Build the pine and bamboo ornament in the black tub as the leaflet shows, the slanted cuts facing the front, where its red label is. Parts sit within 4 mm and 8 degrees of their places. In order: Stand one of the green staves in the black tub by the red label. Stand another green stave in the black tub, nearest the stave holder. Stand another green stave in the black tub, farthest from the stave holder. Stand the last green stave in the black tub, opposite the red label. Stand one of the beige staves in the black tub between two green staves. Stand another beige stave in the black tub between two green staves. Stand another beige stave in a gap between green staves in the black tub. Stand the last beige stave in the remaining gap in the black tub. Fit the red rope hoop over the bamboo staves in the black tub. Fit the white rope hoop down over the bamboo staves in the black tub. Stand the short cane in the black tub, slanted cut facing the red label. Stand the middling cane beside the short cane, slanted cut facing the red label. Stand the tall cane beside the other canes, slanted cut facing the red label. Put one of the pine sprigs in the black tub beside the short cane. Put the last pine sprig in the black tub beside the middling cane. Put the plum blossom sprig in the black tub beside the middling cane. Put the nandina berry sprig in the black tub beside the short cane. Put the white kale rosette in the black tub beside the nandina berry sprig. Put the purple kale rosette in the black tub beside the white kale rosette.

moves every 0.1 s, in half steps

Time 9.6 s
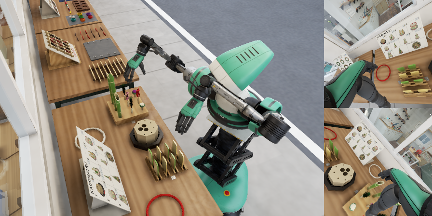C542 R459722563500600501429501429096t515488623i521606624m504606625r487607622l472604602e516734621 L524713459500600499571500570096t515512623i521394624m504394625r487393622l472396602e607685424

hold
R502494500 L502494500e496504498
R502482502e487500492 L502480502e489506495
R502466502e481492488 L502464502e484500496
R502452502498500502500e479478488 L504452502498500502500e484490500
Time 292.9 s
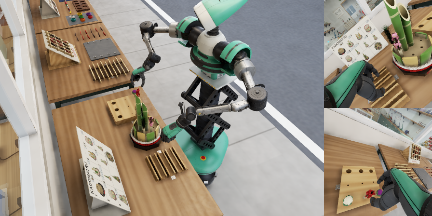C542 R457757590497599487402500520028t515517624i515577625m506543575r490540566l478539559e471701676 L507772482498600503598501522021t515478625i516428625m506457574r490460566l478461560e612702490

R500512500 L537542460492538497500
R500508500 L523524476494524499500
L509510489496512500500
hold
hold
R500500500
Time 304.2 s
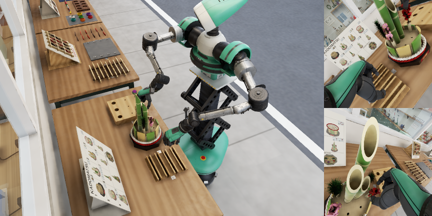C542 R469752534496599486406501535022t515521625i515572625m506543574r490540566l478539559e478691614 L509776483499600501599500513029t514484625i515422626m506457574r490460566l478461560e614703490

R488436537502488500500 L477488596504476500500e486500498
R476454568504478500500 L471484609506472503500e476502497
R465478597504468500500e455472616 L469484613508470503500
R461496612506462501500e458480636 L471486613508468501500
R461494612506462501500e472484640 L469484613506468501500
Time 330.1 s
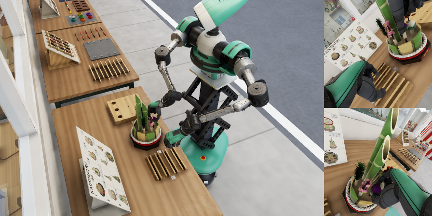C542 R484764518487598484418499558018t515525624i515571625m506545563r490543556l478541551e498706594 L511776477499600500600501506025t515480624i515425626m507457574r490460566l479461559e612695489

R500518500
R500518500
R500518500
R500518500
R500520500
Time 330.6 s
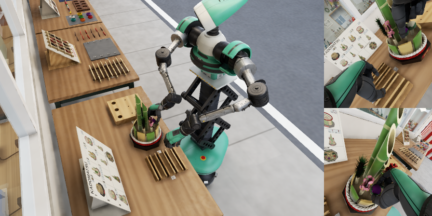C542 R483769518487598484418499558018t515525624i515571625m506545563r490543556l478541551e499708594 L511776477499600500600501506025t515480624i515425626m507457574r490460566l479461559e612695489

R500520500
hold
hold
hold
hold
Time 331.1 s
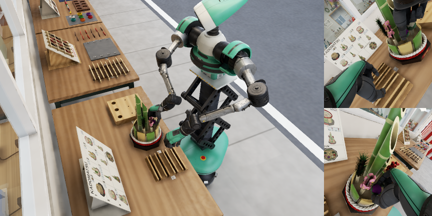C542 R484771518487598484418499558017t515525624i515570625m506545563r490543556l478541551e499709594 L511776477499600500600501506025t515480624i515425626m507457574r490460566l479461559e612695489

R500502500t501505499i501495499
Rt500499500i500501500
hold
Rt500498500i500502500
Rt500498500i500502500
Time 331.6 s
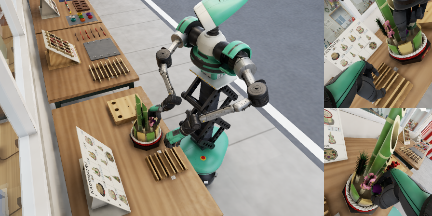C542 R484772518487598484418499558021t515523624i515573626m506545563r490543556l478541551e499709594 L511776477499600500600501506025t515480624i515425626m507457574r490460566l479461559e612695489

Rt500497500i500503500
hold
Rt500498500i500501500m500499503r500499502l500499502
Rm500499504r500498504
Rt500499500r500498503
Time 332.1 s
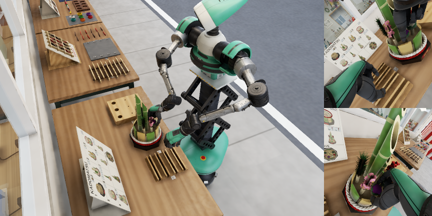C542 R484772518487598484418499558024t515520624i515575626m506544566r490542558l478541553e500709594 L511776477499600500600501506025t515480624i515425626m507457574r490460566l479461559e612695489

Ri500499500m500500502r500500502l501500502
Rm500500504r500500503l500500503
Rm500500505r500500503l500500503
Rm500500505r500500503l500500503
R500488500r500500502
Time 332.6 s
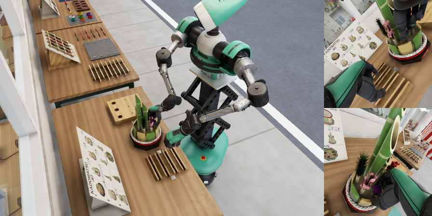C542 R484772518487598484418499558024t515520624i515574626m506544573r490541563l478540557e500709594 L511776477499600500600501506025t515480624i515425626m507457574r490460566l479461559e612695489

R500466500m500500502r500500502
R505446511500496500500r500500502l500500501
R511434529502490498500
R510436557504480498500r500499501
R506448585504470498500r500499501l501499501e413464579
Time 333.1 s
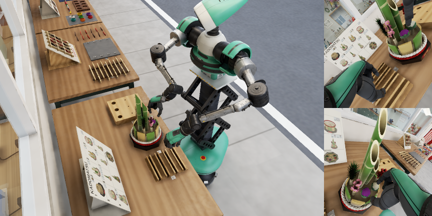C542 R486758526489598484413499549024t515519624i515574626m506543574r490541565l478540558e491705600 L511776477499600500600501506025t515480624i515425626m507457574r490460566l479461559e612695489

R494464604504464498500e409454596
R475474612508462499500e417452609
R460480608508462499500e431444615
R450482605508462499500e441446628
R446484605508462499500e454460636
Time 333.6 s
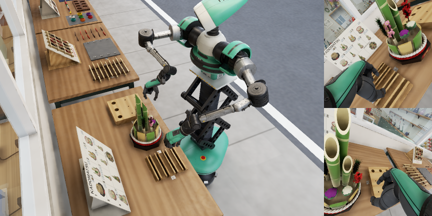C542 R478752553495599486402498518024t515519624i515574626m506543574r490540566l479539559e471692628 L511776477499600500600501506025t515480624i515425626m507457574r490460566l479461559e612695489

R444484602508464499500e470472640
R444486602506464501500e485480645
R444484602506464501500e501492651
R446486603506464501500e517504655
R444484600506464501500e533502655
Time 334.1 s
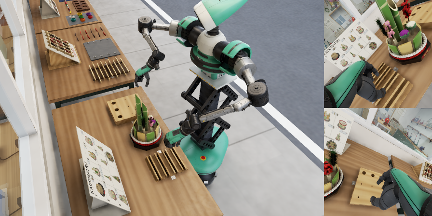C542 R464748580499599490401497485024t515519624i515574626m506543574r490540566l479539559e468688667 L511776477499600500600501506025t515480624i515425626m507457574r490460566l479461559e612694489

R444484602506464501500
R446484603506464499500
R446480603506464501500
R446484603506464501500
R444484602506464501500
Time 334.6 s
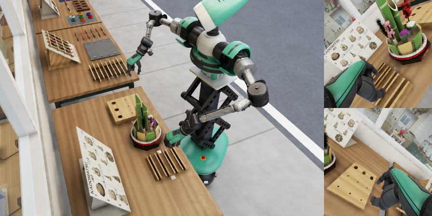C542 R451744603501600495410498457024t515519624i515574626m506543574r490540566l479539559e485691702 L511776477499600500600501506025t515480624i515425626m507457574r490460566l479461559e612695489

R444484600506462501500
R449484595506464501500
R454486587506468501500
R462488570504474500500
R474492547502482500500
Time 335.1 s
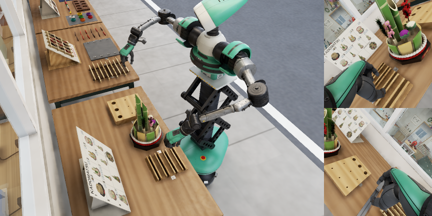C542 R438740628501600499427500432024t515519624i515574626m506543574r490540566l479539559e501694715 L511776477499600500600501506025t515480624i515425626m507457574r490460566l479461559e612695489

R487496525502490500500
R495498509
hold
hold
hold
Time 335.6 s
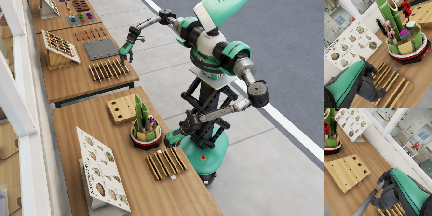C542 R437740630501600500429501430024t515519624i515574626m506543574r490540566l479539559e502694716 L511776477499600500600501506025t515480624i515425626m507457574r490460566l479461559e612695489

hold
hold
hold
hold
hold
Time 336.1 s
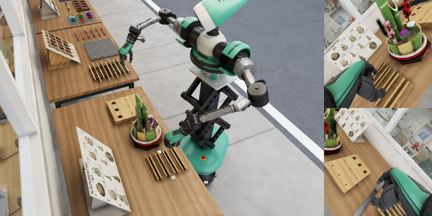C542 R437740630501600500429501430024t515519624i515574626m506543574r490540566l479539559e502694716 L511776477499600500600501506025t515480624i515425626m507457574r490460566l479461559e612695489

done
